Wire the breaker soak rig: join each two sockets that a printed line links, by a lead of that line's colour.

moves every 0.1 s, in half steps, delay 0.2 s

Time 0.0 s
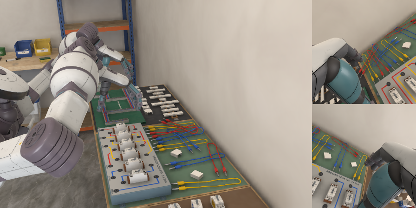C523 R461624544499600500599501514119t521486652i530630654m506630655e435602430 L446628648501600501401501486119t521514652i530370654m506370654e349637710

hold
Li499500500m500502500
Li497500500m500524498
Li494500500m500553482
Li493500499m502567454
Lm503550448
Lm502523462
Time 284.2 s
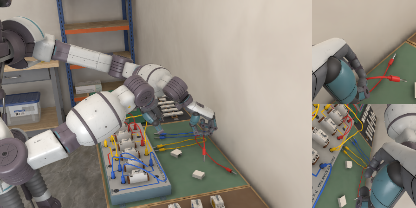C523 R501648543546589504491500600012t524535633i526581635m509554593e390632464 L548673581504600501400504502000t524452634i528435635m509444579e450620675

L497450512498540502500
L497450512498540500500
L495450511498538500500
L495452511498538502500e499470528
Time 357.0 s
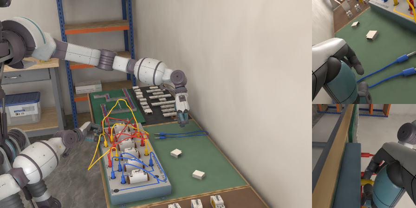C523 R430697627584543532479471593000t518545631i528570634m508556579e337684487 L527699652500600496480504598009t524463633i526421635m509446593e424624720

hold
hold
R498502500t508520490 L490522499
Rt507514493i502486492m500499503 L480546496
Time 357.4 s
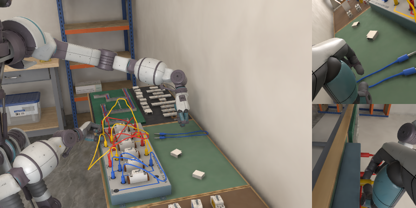C523 R430697627585543532479472593000t519545631i528570634m508556579e337684487 L527698652501600496480504598009t524463633i526421635m509446593e424624720

R498500500t506501499i500500498m500498508 L478556496502500500500
R496496500t504493502i498510501m500500510 L484548498
R494482499t505492502i499511501m500501509 L492538499
R488464497t504492502i498511501m500500506 L496528498
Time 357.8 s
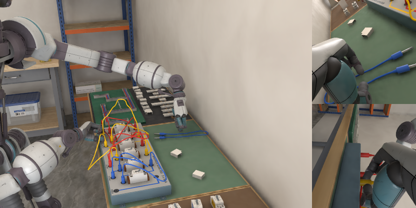C523 R430697627585543532479472594000t520543632i527571634m508554584e336684487 L524707651501600497480503598009t524463633i526421635m509446593e421628720

R478440496500500500500i499508500m500499504 L500512500
R469422495498500504500t500499500i499505500m500500502
R471406495493498513500
R481398496488496521500i500498500
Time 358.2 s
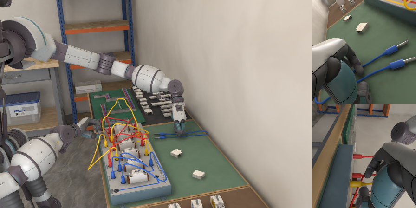C523 R426687626584543532478472594014t525534634i526583635m508554592e337683485 L523712651501600497480503598009t524463633i526421635m509446593e421630719

R492396499484496526500i501496500e610470511
R500398500483496532500e629464525
R506402501482494538500i500498500
R508410501482492540500
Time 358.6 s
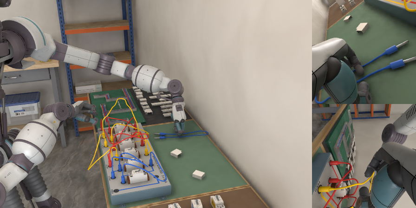C523 R422666625576558529480478595013t524535634i526582635m508555593e359676486 L523712651501600497480503598009t524463633i526421635m509446593e421630719

R506444501487494527500 L500502500
R502480502
R500498500
hold
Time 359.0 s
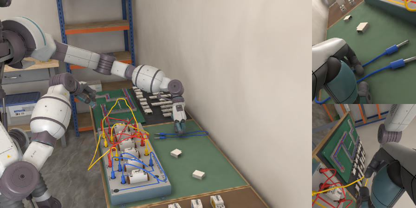C523 R422652625560576525480484597012t524535634i526581635m508555593e380667491 L523712651501600497480503598009t524463633i526421635m509446593e421630719

R506494497500500502500 Lt500499501i500501501
R523466492495500509500 Lt500496500i500504500
R545440484487498515500 Li500505500
R570444473484496522500 Lt500496500
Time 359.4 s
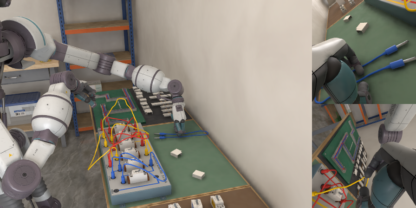C523 R423650625558577524480484597012t524535634i526581635m508555593e384664491 L523712651501600497480503598009t524462633i526422635m509446593e421630719

R585464463486496523500 Lt500497500i500505500
R592482455490498519500e539448486 Lt500497500i500504500
R594494452493498511500 Lt500497500i500504500
R594500452 Lt500497500i500505500
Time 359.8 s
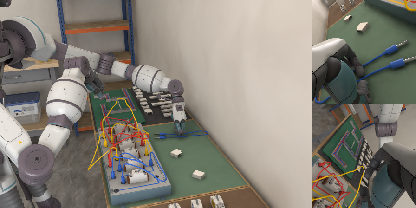C523 R438640618546587517480492598012t524535634i526581635m508555593e398649490 L523712651501600497480503598001t524458633i527427635m509446593e421630719

R594500454 Lt500496500
R594500454 Lt500496500i500504500
R594502454500500500500 Lt500496500i500504500
R594502454 Lt500496500i500504500
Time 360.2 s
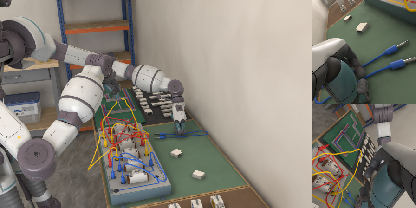C523 R458640607543589516479493598012t524535634i526581635m508555593e400643486 L523712651501600497480503598000t524454633i527432635m509446593e421630719

R592504455 Lt500496500i500504500
R588512457 Lt500495500i500504499
R580520460 Lt501496498i501504498
R552534475 Lt502487493i502512493m500500497
